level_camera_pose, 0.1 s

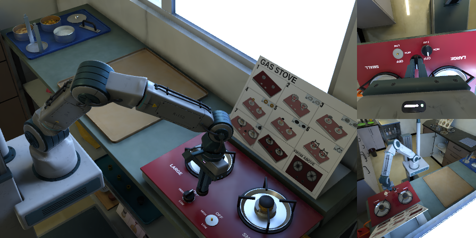R 73 964 791, -16 98 -12, -60 0 80, 9. Base. Camera 1114, 0 66 75, 100 0 0
R518741448484598488440500580009 B500500500

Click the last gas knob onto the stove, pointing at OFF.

R525742436484598488438499579000
